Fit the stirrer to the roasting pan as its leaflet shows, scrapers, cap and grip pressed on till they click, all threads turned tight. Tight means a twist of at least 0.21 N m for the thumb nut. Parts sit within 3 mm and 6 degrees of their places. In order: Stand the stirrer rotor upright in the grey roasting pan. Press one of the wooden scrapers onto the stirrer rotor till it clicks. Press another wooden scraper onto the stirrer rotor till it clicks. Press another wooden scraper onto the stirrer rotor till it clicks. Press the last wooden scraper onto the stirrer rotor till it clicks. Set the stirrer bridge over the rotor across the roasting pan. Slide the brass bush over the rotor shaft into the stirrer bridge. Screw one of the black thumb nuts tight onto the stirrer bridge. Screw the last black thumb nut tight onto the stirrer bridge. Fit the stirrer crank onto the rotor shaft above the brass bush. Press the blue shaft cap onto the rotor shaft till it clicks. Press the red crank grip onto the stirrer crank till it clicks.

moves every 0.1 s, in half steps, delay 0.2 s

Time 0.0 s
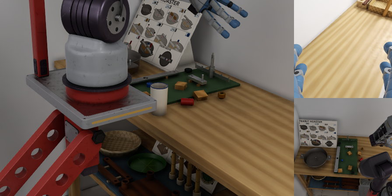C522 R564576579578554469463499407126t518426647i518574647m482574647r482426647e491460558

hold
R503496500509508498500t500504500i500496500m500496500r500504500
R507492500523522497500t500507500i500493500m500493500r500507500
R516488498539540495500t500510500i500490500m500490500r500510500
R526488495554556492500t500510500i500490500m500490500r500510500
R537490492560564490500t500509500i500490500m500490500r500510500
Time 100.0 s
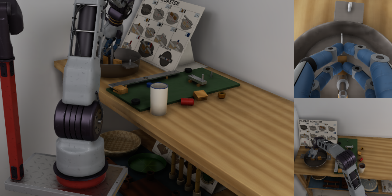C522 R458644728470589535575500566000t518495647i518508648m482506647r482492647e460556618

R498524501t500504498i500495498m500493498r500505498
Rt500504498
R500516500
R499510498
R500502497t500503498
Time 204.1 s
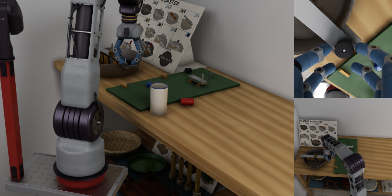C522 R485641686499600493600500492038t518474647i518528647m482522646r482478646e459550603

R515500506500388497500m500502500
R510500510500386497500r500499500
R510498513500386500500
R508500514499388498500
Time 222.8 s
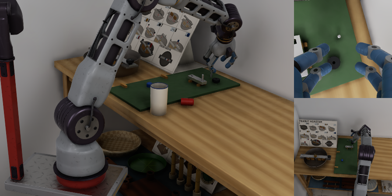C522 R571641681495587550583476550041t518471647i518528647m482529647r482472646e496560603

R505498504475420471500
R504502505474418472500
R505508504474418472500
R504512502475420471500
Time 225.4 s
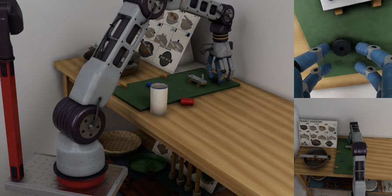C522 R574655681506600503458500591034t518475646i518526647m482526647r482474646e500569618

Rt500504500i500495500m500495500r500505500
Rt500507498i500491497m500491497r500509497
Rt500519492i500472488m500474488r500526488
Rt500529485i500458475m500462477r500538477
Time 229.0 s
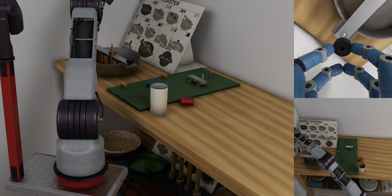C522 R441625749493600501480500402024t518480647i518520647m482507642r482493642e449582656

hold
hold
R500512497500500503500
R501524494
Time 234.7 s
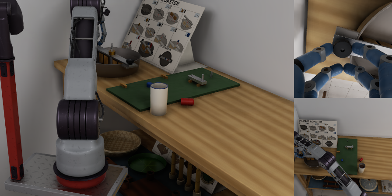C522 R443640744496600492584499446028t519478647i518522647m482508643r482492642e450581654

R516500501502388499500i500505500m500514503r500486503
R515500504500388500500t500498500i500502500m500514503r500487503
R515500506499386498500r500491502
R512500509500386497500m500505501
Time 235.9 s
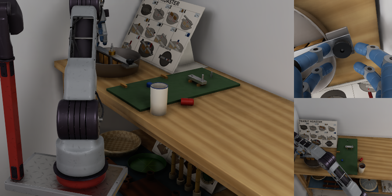C522 R449640750506600503450501587037t518473647i518526647m482526647r482474647e449580653

R489498508500388497500
R486500505500388497500
R484500502500388500500
R484502499499386498500
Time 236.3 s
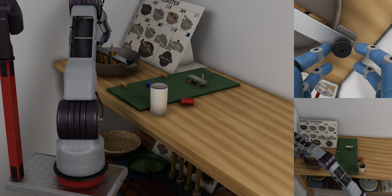C522 R446640752502600507402501520037t518474647i518526647m482526647r482474647e449579653

R486500495499386498500
R487500492499388498500
R490500490500388500500
R490500487500388500500
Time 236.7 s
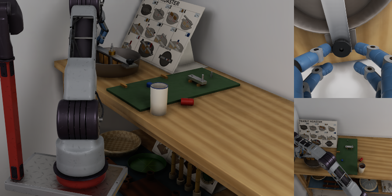C522 R443640751496600505421500439037t518474647i518526647m482526647r482474647e449579653

R495500486499394498500
R497500492499434498500
R499502498500478500500
hold
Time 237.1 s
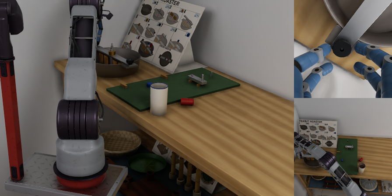C522 R441640749493600501477500403037t518474647i518526647m482526647r482474647e449579653

R500500500500500500500
R500498500t500502500i500498500m500498500r500502500
Rt500505500i500495500m500495500r500505500
R500498500t500505500i500495500m500495500
Rt500505500i500495500m500495500r500505500
R501500502500508500500t500501500i500499500m500499500r500501500
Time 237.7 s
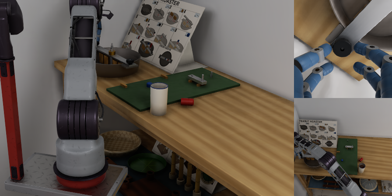C522 R441640748493600501481500402031t518477647i518524647m482523647r482477647e449579653

R503500508501548502500t500510496i500486495m500487495r500513495
R506500511501590502500t500521490i500471486m500471486r500528486
R508500511501610502500t501529485i500460477m500463478r500537478
R511498512500614500500t501527487i500463480m500476486r500524486
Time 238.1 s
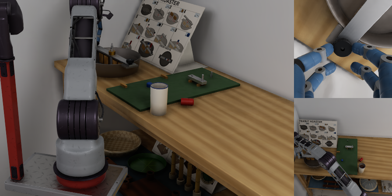C522 R442640750493600503457500410024t518480646i518520646m482515644r482485644e449579653

R513498508498614501500i500464481m500481490r500520490
R515498504501614502500t500525489i500466483m500482492r500517492
R516498501501614502500t500524490i500468484m500484492r500516492
R516498498500616503500t500522491i500469486m500485493r500514493
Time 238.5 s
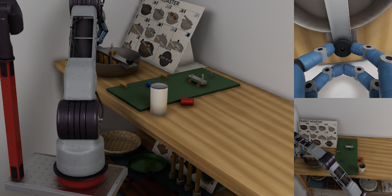C522 R444640752498600506404500473022t519481646i518519646m482505640r482495640e449579653

R514500495500616503500t500520492i500472488m500488494r500512494
R513500490500614500500t500518493i500474489m500490495r500510496
R509500488500614500500t500516494i500477491m500492497r500508497
R508500487500614503500t500515495i500478492m500494498r500506498
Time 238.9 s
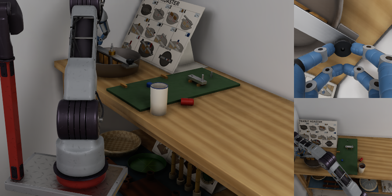C522 R448640752503600506412500547023t519481646i518520646m482505641r482495641e449579653

R504500485500614503500t500514495i500480492m500496498r500505498
R501500484501614502500t500513495i500482493m500497498r500503498
R498500484501614502500t500511496i500484494m500499499r500501499
R496500485500614503500t500509497i500486495m500501500r500499500
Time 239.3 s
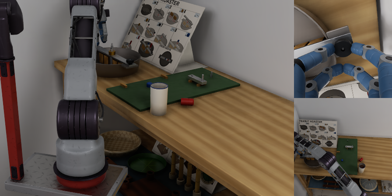C522 R450640749507600501478500598023t518480646i518520646m482506642r482494642e449579653

R492500486500616503500
R489500488500616500500t500510497i500485495m500499500r500501500
R486500491500614500500i500484495
R485500494501614502500
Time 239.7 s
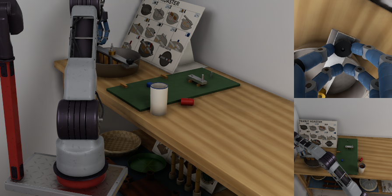C522 R449640745505600495569500573024t518480646i518520646m482508642r482493642e449579653

R485500496501614502500
R484500499501614502500t501509497i500486495m500500499r500499500
R485502504501614502500t501508497i500487495m500501500
R485500506500614503500t501507498i500488496m500502501r500497501
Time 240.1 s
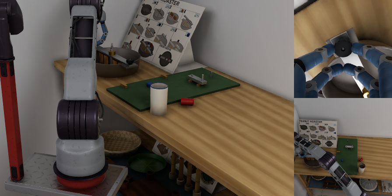C522 R445640744500600493600500495024t518480647i518521647m482507643r482493642e449579653

R487500510500614503500t500507498m500502501r500498501
R491500512501606502500t500508497i500486495m500500501r500501500
R495500506500566500500m500499499
R497500502500524500500r500501499
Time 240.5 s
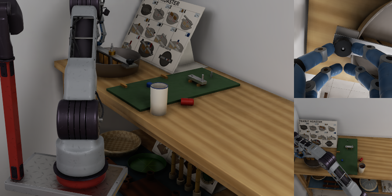C522 R442640745494600496562500421024t518480647i518521646m482509643r482491643e449579653

hold
R500500500t500510497i501485496m500499500r500501500
Rt500508498i500488497m500499500r500502500
R500500500500492500500t500503499i500496499r500501500
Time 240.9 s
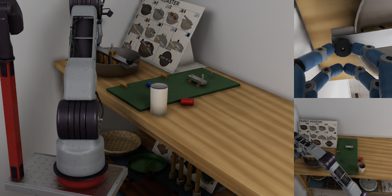C522 R442640746494600497545500411024t518480647i518520646m482508642r482492642e449579653

R502500499500478500500t500499500i500500499m500501500r500499500
R505502494500442500500i500501500
R510502490499408498500t500499500m500502500r500498500
R513500490499390498500t500499500i500501500m500502500r500498500
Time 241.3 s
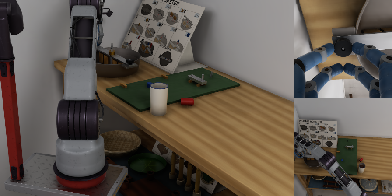C522 R442640745494600496557500418027t518479647i518522647m482508642r482492643e449579653

R512500493499386498500t500497499i500502499m500504500r500496500
R515500496502388499500t500494500i500505500m500511502r500489502
R516500501502388499500t500495500i500505500m500513503r500487503
R515498504499388498500t500498500m500512503r500488503
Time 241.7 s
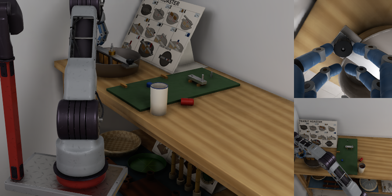C522 R445641744500600493600500495033t518475646i518525646m482513643r482487643e449579653

R515500506498386497500i500501500m500508502r500492502
R512500509499386498500i500499500m500505501r500495501
R510500510500388500500m500503501
R508500514500388500500
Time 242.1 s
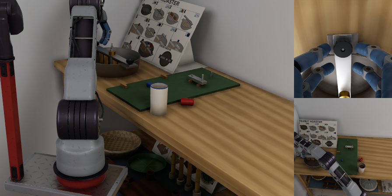C522 R448640745505600495569500573038t518473646i518527647m482525646r482475646e449580653

R505500516500388497500
R501500514500388497500
R498498514499386498500
R495500514499386498500
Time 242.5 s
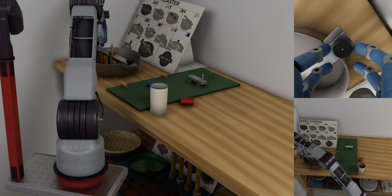C522 R450640748507600501491500600037t518473646i518527647m482526647r482474646e449579653

R492502513500388500500
R488498511500388500500
R487500510500388497500
R485500506500388497500
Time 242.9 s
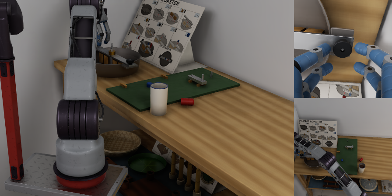C522 R448640751504600505426500567037t518473646i518527647m482526647r482474646e449579653

R484500502499388498500
R486502498500386500500
R486500495500386500500
R487500492499388498500
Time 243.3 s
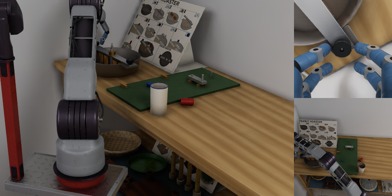C522 R445640752499600507401500488037t518473646i518527647m482526647r482474646e449579653

R488502491499388498500
R492500489500388500500
R493500488502396499500
R496500491502434499500
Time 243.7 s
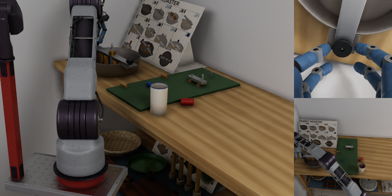C522 R442640750493600503453500412037t518473646i518527647m482526647r482474646e449579653

R498500497499476498500
R500500500
hold
Rt500501500i500498500m500498500r500501500
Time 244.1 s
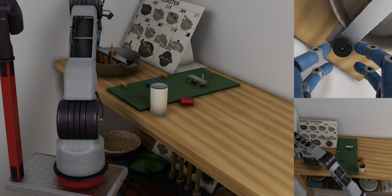C522 R441641749493600501481500402037t518473646i518527647m482526647r482474646e449579653

Rt500504500i500495500m500495500r500504500
R500498500501500502500
Rt500504500i500495500m500495500r500504500
R501500502500508500500t500504500i500495500m500495500r500504500
R503502508500548500500t500504500i500499500r500504500
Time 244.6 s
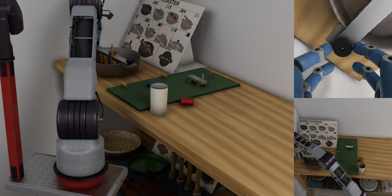C522 R441640749493600502481500402029t518477646i518523647m482522647r482477646e449579653

R505502514501592502500t500505498i500491497m500492497r500508498
R508500514500610503500t500517492i500472487m500475488r500524489
R510500510500614503500t500527486i500459476m500463478r500536479
R513500508501614502500t500526487i500461478m500472483r500528483
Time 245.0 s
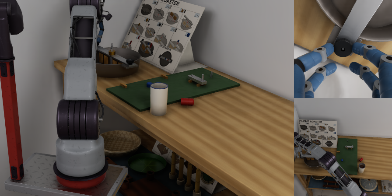C522 R442640751494600505439500421025t518480646i518521646m482515645r482484645e449579653

R514498505500614500500t500526489i500463481m500480489r500521489
R516498501498614501500t500524489i500465482m500482490r500519490
R516498498500614503500t500523490i500467483m500483491r500517491
R515500494501614502500t500522491i500469485m500485492r500515492
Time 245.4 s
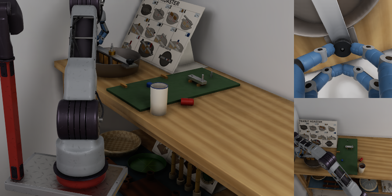C522 R445641752500600507400500495022t518480646i518519646m482504640r482494641e449579653

R513500490501616502500t500520492i500471487m500487494r500513494
R510500490500616503500t500519493i500472488m500488495r500512495
R508500487500614503500t501518493i500473489m500489495r500511495
R504500485500614503500t501517493i500475489m500490495r500510495
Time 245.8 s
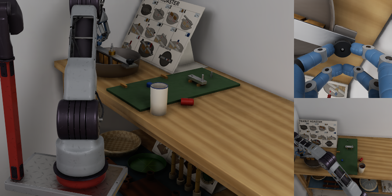C522 R448641751504600506424499565022t518480646i518519646m482504641r482494641e449579652

R501500484500614503500t501516494i500477490m500492496r500508496
R498500484500614503500t500514495i500478491m500494497r500506497
R494500485500614503500i500480492m500495498r500505498
R490500487500614503500t500513496m500496498r500505498
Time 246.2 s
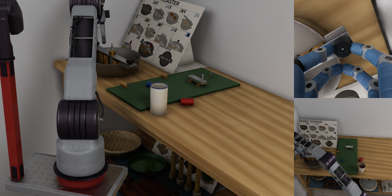C522 R450641747507600500511500599023t519480646i518519646m482505642r482493642e449579653

R489500488500614503500t500512496i500481493m500497498r500504498
R486500491501614502500i500482493
R482500493500616500500t500511496i500483494m500498499r500503499
R483500498500616503500i500484494r500502499
